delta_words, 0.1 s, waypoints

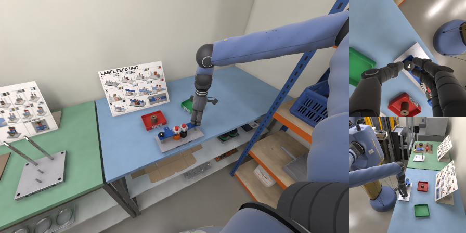R 126 570 565, -1 100 0, -30 0 -95, 19, tips 0 -21 176, 15 21 178, -15 21 178. Base. Camera 674, 0 70 72, 100 0 0

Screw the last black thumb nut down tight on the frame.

R right 2 near 2 cw 45 close 14t500507498i500494499m500496498 B500500500
